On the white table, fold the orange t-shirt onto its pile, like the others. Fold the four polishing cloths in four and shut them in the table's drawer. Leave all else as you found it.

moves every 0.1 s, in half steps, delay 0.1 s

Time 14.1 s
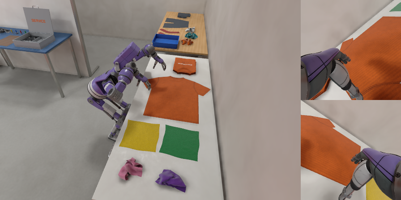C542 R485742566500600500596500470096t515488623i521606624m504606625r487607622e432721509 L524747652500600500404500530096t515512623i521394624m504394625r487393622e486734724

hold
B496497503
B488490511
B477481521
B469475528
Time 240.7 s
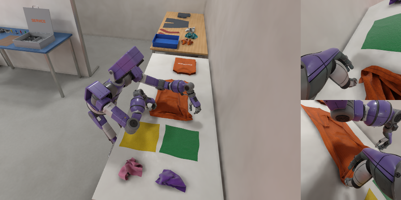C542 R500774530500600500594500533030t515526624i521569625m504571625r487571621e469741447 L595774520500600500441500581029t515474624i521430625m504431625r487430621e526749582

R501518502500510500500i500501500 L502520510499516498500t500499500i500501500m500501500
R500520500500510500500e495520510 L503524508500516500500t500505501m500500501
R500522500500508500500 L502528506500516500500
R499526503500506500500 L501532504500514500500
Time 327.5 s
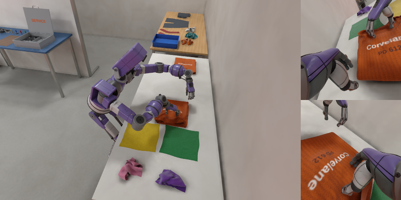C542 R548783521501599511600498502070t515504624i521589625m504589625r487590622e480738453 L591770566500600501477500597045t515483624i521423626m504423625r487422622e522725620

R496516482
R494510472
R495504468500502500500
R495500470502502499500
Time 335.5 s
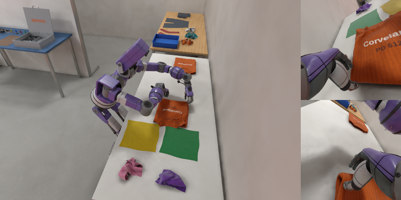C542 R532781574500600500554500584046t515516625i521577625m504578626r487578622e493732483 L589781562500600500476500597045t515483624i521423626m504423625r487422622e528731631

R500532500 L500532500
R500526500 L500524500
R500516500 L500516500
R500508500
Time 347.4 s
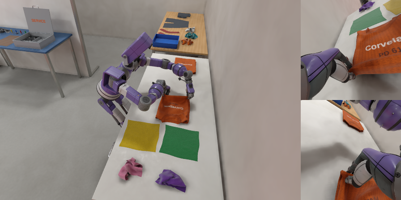C542 R537777582500600501563499578004t515529624i521548625m504548626r487548622e490729495 L593777571500600500472500596003t515460624i521440624m504443627r487448622e539731650

hold
R499500498
hold
hold
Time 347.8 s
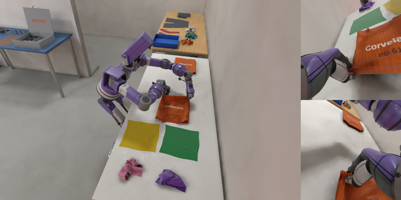C542 R537777582500600501563499578004t515529624i521548625m504548626r487548622e490729495 L593777571500600500472500596003t515460624i521440624m504443627r487448622e539731649

R505500507 L505500507
R509498514 L509498514
R516498522 L516498522500498500500
R521498528 L523498528
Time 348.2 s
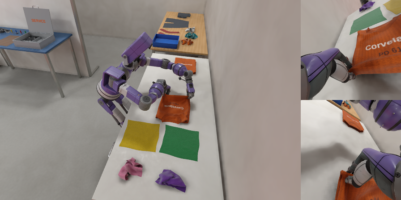C542 R539777585500600501563499578004t515529624i521548625m504548626r487548622e492729497 L594777574500600500472500596003t515460624i521440624m504443627r487448622e539731650

R526496535500502500500 L528496536500498500500
R530494540 L530494542500498500500
R530496542 L532494541500498500500
R530496542500502500500 L532496541500498500500
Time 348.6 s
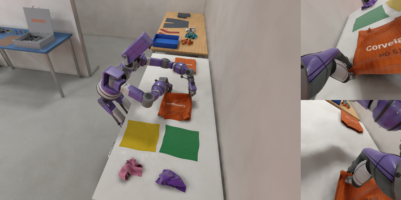C542 R544776593500600501564500577004t515529624i521548625m504548626r487548622e497729506 L601776582500600500471500596003t515460624i521440624m504443627r487448622e539730651

R530496542 L532496540500496500500
R530494542499502498500 L532496541
R530496542 L532496541500498500500
R530496540e519482546 L532496540499498498500
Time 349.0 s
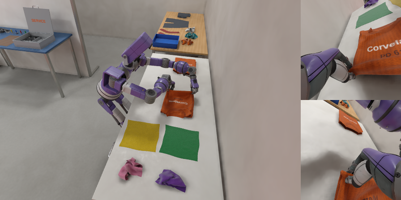C542 R551775602500600500565500576004t515529624i521548625m504548626r487548622e501728516 L608775591500600500469500595003t515460624i521440624m504443627r487448622e539729651

R528496536500502500500e518472542 L526496537
R525496533e515478539 L524496532500498500500
R518498525 L519496523
R512498515 L513498517500498500500
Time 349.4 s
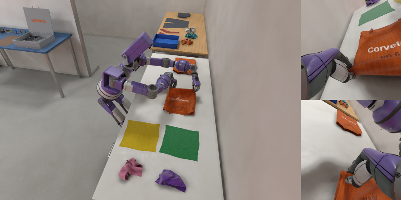C542 R556774609499600500565500576004t514529624i521548625m504548626r487548622e504724525 L613774597500600500468500595003t515460624i521440624m504443627r487448622e540728649

R507498508
L503500503
R498500501
hold
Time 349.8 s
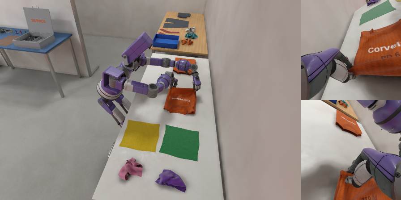C542 R557774610500600500565500576004t514529624i521548625m504548626r487548622e505724526 L614774599500600499467501594003t515460624i521440624m504443627r487448622e540727649

hold
hold
R501490502500502500500 L501490502502500499500
R501478504 L500478504
R502472506499502498500 L500472506
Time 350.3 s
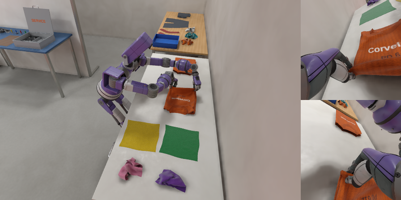C542 R557772610500600500566500575004t514529624i521548625m504548626r487548622e505722526 L614772599500600500467500594003t515460624i521440624m504443627r487448622e540727649

R501474504499504498500 L502474506
R499486503 L501484504
R500496500
hold
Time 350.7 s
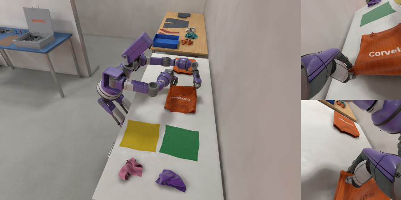C542 R558769610501600500567500574004t514529624i521548625m504548626r487548622e505720526 L614769600500600500467500595003t515460624i521440624m504443627r487448622e541725650

hold
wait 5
B500502500
B499505500
B498508500
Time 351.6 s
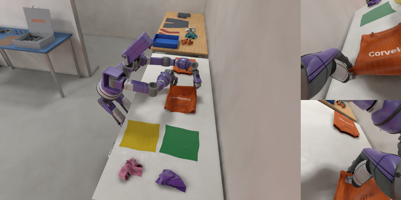C542 R558769611501600500567500574004t514529624i521548625m504548626r487548622e506720527 L614769600500600500467500595003t515460624i521440624m504443627r487448622e541725651

B497511500
B497514500
B497517500
R501500502 B496520500
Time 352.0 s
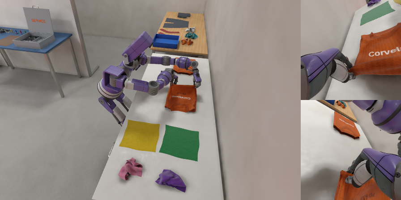C542 R559769617501600500567500574004t514529624i521548625m504548626r487548622e507720533 L615769606500600500467500595003t515460624i521440624m504443627r487448622e542725656

B495523500
B494525500
B494528500
B494529500
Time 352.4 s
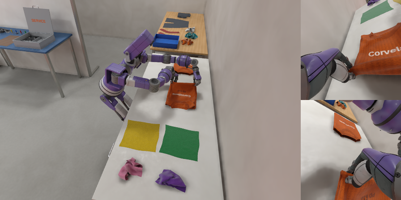C542 R561769628501600500567500574004t514529624i521548625m504548626r487548622e509720544 L617769617500600500467500594003t515460624i521440624m504443627r487448622e544725667

B494532500
B493533500
B493535500
B492536500
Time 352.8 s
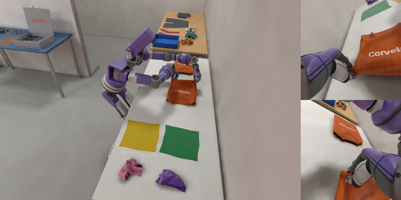C542 R564769642501600500567500574004t514529624i521548625m504548626r487548622e512720558 L620769631500600500467500595003t515460624i521440624m504443627r487448622e547725681

B492537500
B492538500
B492540500
B491540500
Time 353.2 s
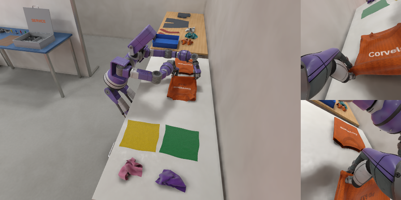C542 R567769658501600500567500574004t514529624i521548625m504548626r487548622e515720574 L623769648500600500467500595003t515460624i521440624m504443627r487448622e550725698

B491540500
B491540500
B492539500
B492540500
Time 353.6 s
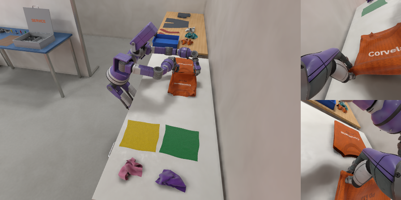C542 R570769676501600500567500574004t514529624i521548625m504548626r487548622e518720592 L626769665500600500467500595003t515460624i521440624m504443627r487448622e553725715

B492539500
B492539500
B492538500
B492536500
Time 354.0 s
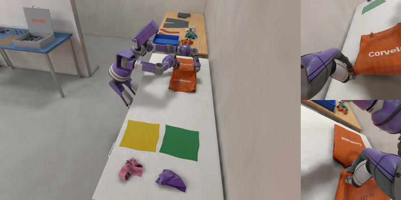C542 R574769692501600500567500574004t514529624i521548625m504548626r487548622e521720608 L630769682500600500467500595003t515460624i521440624m504443627r487448622e557725732

B492535500
B493532500
B494531500
B494529500
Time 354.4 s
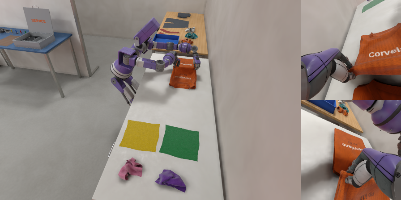C542 R576769707501600500567500574004t514529624i521548625m504548626r487548622e524720623 L632769696500600500467500595003t515460624i521440624m504443627r487448622e559725746

B494527500
B495524500
B496521501
B496519500
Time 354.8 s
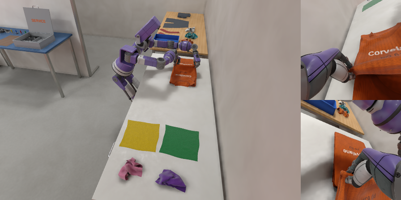C542 R579769717501600500567500574004t514529624i521548625m504548626r487548622e526720633 L635769707500600500467500594003t515460624i521440624m504443627r487448622e561725757

B496516500
B497514500
B498511500
B498508500
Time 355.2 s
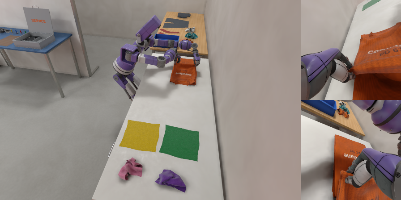C542 R580769724501600500567500574004t514529624i521548625m504548626r487548622e527720640 L636769713500600500467500594003t515460624i521440624m504443627r487448622e563725763

B499504500
hold
hold
hold
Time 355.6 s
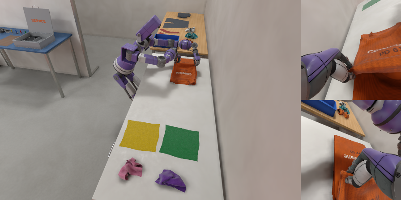C542 R580769724501600500567500574004t514529624i521548625m504548626r487548622e528720641 L636769714500600500467500594003t515460624i521440624m504443627r487448622e563725764

hold
hold
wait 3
B500501500
B499505500
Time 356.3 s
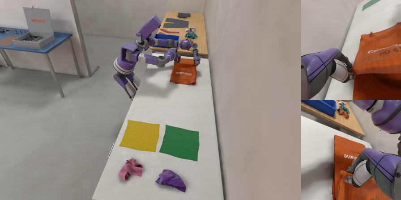C542 R580769725501600500567500574004t514529624i521548625m504548626r487548622e528720641 L636769714500600500467500594003t515460624i521440624m504443627r487448622e563725764

B498510500
B497516500
B496521500
B494525500
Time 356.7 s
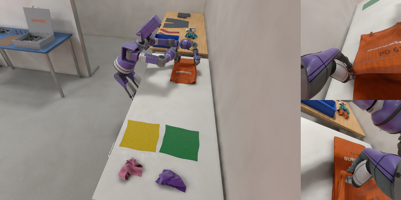C542 R581769730501600500567500574004t514529624i521548625m504548626r487548622e529720647 L637769720500600500467500594003t515460624i521440624m504443627r487448622e564725770

B493528501
B493531501
B493534500
B493536500
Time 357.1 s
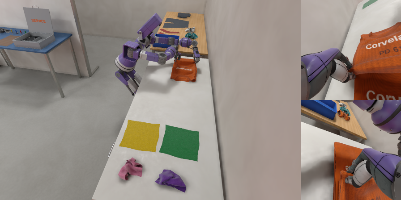C542 R584769744501600500567500574004t514529624i521548625m504548626r487548622e531720660 L640769734500600500467500594003t515460624i521440624m504443627r487448622e566725784

B493537500
B492538501
B492537501
B492536500
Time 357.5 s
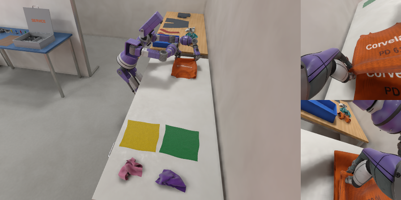C542 R587769761501600500567500574004t514529624i521548625m504548626r487548622e535720677 L643769750500600500467500594003t515460624i521440624m504443627r487448622e570725800

B493534500
B494531500
B494528501
B495524500
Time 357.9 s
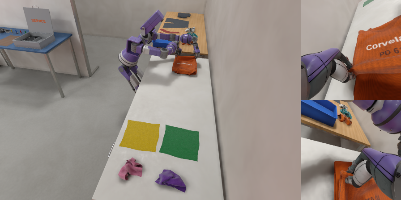C542 R590769774501600500567500574004t514529624i521548625m504548626r487548622e538720690 L646769764500600500467500594003t515460624i521440624m504443627r487448622e572725814

B496520500
B497515500
B497511500
hold
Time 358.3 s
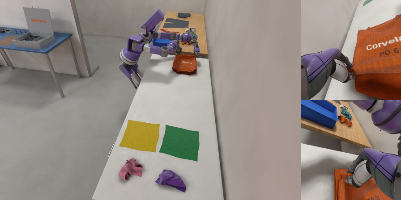C542 R591769782501600500567500574004t514529624i521548625m504548626r487548622e539720697 L647769771500600500467500594003t515460624i521440624m504443627r487448622e574725821

hold
hold
hold
hold
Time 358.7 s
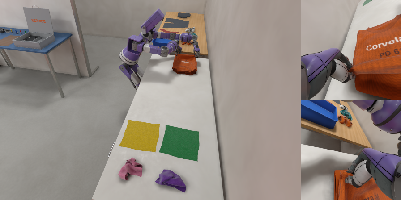C542 R591769781501600500567500574004t514529624i521548625m504548626r487548622e539720697 L647769771500600500467500594003t515460624i521440624m504443627r487448622e573725821

hold
hold
L500500500
R501502502 L501502502
R500504506 L500504506
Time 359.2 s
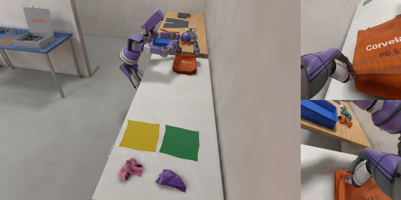C542 R591769782501600500567500574004t514529624i521548625m504548626r487548622e539720698 L647769771500600500467500594003t515460624i521440624m504443627r487448622e573725821

R502508512500502500500 L502508510
R504512516 L503512514500498500500
R503516514500502500500 L503516514
R500516513 L502516512500498500500
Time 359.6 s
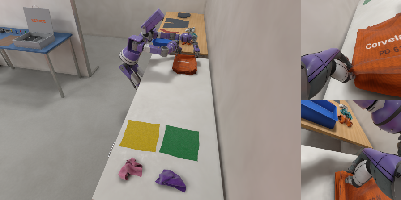C542 R591771784500600500568500574004t514529624i521548625m504548626r487548622e539722701 L647771774500600500466500594003t515460624i521440624m504443627r487448622e573726822

R500518511501502502500 L502518510
R501518508 L501518508500498500500
R503520508500502500500 L500520506
R500520506 L500520506500498500500
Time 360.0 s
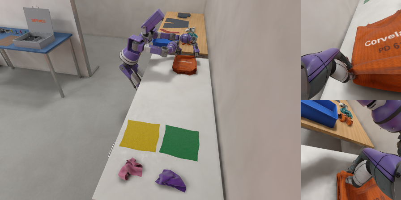C542 R592775786500600500568500573004t514529624i521548625m504548626r487548622e539724703 L647775776500600500465500594003t515460624i521440624m504443627r487448622e572728822

R501516504500502500500 L500516504
R501510502 L501510502500498500500
R500506500502502499500
L500502500
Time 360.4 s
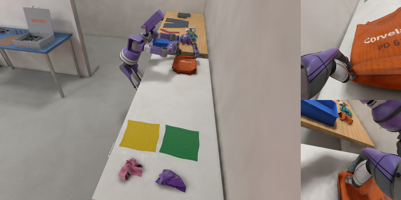C542 R592777787500600500569500572004t514529624i521548625m504548626r487548622e539725704 L647777776500600500464500593003t515460624i521440624m504443627r487448622e572729823

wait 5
Rt505538484r501499500 Lt505465481i500516494m501515492
Rt504528490i499491495m500498496r500507501 Lt503478489i500508497m501507495r500493501
Rt502505498i500514502m500514500r499517501 Lt500505499i500493501m501490499r500485501
Rt501487500i500525501m500527499r499527501 Lt499525500i499482501m501483499r500475500
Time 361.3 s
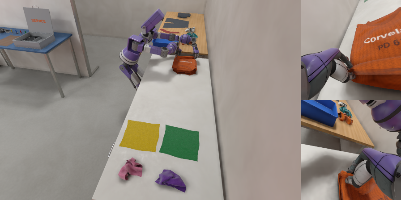C542 R592777787500600500569500572005t514530624i522549625m503550626r487551623e539725703 L647778776500600500464500593003t516459624i521440624m503442626r487444622e572729823

Rt501481501i498528500m501530501r500526499 Lt499529501i500480501m501484499r500481499
Rt501479500i498522498m501521499r502516498 Lt500525500i500482500m500483499r500488499
Rt500485499i499511499m500508499r501507498 Lt500510500i500493500m500491500r500494499
Rt500491499i500503500m500500499 Lt500501500i500499500m500496500r500497500
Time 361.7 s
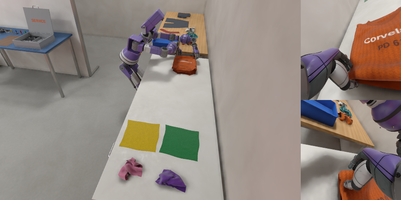C542 R592778787500600500569500572051t515513624i521579625m504580626r487579622e539725703 L647778776500600500464500593051t515487624i521419625m504422625r487423622e572729823

Li500503500
Rt500498500
Rt500501500
Rt500502501
Rt500503501
Rt500504501
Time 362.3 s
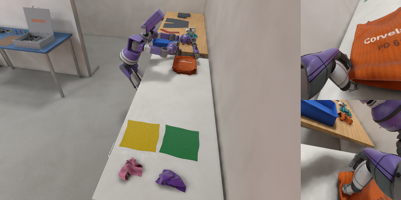C542 R592778787500600500569500572056t515509624i521580626m504579625r487580621e539725703 L647778776500600500464500593050t515486625i521421625m504421625r487420622e572729823

Rt500504500
Ri500498500r500498500
Rt500509499i500494499m500497499r500494500
Rt501515499i500491499m500495500r500493500
Rt500512499
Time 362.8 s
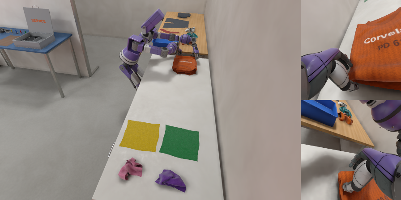C542 R592778787500600500569500572046t515516624i521576625m504578625r487576621e539725703 L647778776500600500464500593050t515486625i521421625m504421625r487420622e572729823

Rt500506500m500496500r500495500
Ri500497500m500496500r500494500
Rt500499500r500494500
Rm500497500r500495500
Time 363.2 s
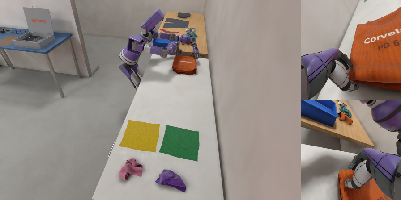C542 R592778787500600500569500572032t515524624i521570625m504572625r487570621e539725703 L647778776500600500464500593050t515486625i521421625m504421625r487420622e572729823

Rt500499500
Rr500498500
hold
Rt500499500
hold
Rr500499500
hold
Ri500501501
Rt500499501
hold
R501494502i500499500 L500494500
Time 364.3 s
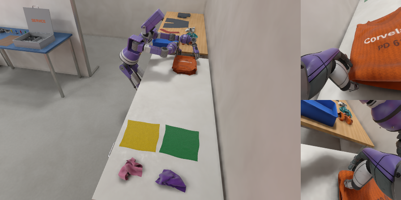C542 R592778787500600500569500572034t515522624i521570626m504570625r487565621e539725703 L647778776500600500464500593050t515486625i521421625m504421625r487420622e572729823

R501486502498502501500t500501500m500499501r500499500 L501486502
R499472503498504501500 L501472504500498500500
R500462504500504500500i500499500r500498500 L500462504500496500500
R497456503500506500500t500501500m500498500 L497458503500494500500
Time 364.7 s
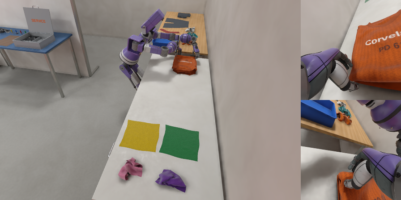C542 R592772787500600500571500571032t515522624i521569626m504569626r487564621e539722704 L647772777500600500463500593050t515486625i521421625m504421625r487420622e572727824

R496456501500508500500t500499500i500503500m500502500r500508500 L496456501498494501500
R493458498500510500500t500494500i500509500m500508500r500514500 L494458496498492501500
R488460496500512500500t500492500i500510500m500511500r500514500 L492460495500490500500
R485458493500512500500r500510500 L487460494500488500500
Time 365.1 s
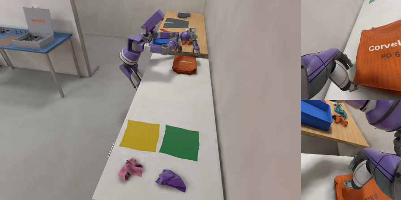C542 R590763787500600500576500565043t515518624i521576626m504576626r487575622e540716703 L646763776500600500457500590050t515486625i521421625m504421625r487420622e571724828

R482462492500510500500 L485462493500488500500
R485472495500508500500 L489470493500492500500
R490482497e500478496 L493482494500496500500e499486509
R497492497498502501500 L497494497
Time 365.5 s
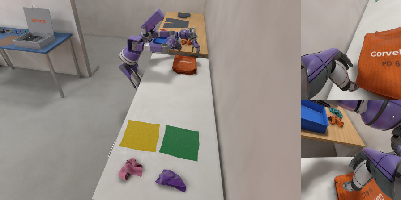C542 R587757786500600500580500561050t515515624i521579626m504580626r487580622e540712701 L644757775500600500452500588050t515486625i521421625m504421625r487420622e570722831

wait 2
L500500500
hold
B500499500
B500498500
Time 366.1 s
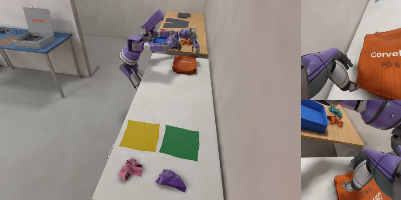C542 R587757786500600499580500560050t515515624i521579626m504580626r487580622e540711701 L643757775500600500452500587050t515486625i521421625m504421625r487420622e570722831

B501497500
B502496500
B502494500
B502492500
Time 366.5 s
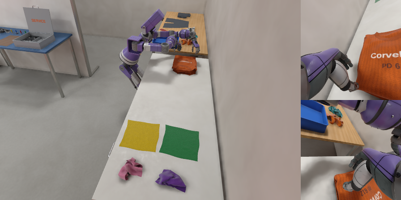C542 R587757784500600499580501560050t515515624i521579626m504580626r487580622e540711699 L643757773500600500452500587050t515486625i521421625m504421625r487420622e570722829

B502491500
B502490500
B503489500
B503488500
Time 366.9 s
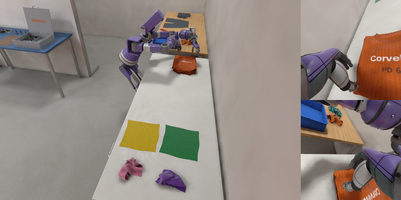C542 R586757780500600499580500560050t515515624i521579626m504580626r487580622e539711695 L643757769500600500452500587050t515486625i521421625m504421625r487420622e569722825

B503487500
B504485499
B504484499
B505482500
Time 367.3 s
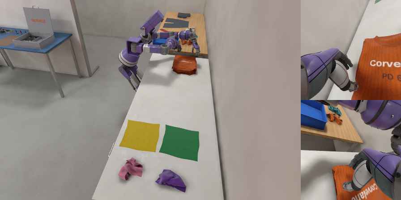C542 R585757773500600499580500560050t515515624i521579626m504580626r487580622e538711688 L642757762500600500452500588050t515486625i521421625m504421625r487420622e569722819

B505481500
B505480500
B505479500
B506478500
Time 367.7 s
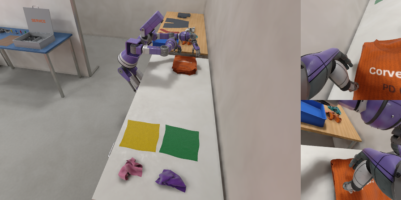C542 R584757764500600499580500560050t515515624i521579626m504580626r487580622e537711680 L640757753500600500452500588050t515486625i521421625m504421625r487420622e567722810

B506477499
B506476499
B506475500
B507473500
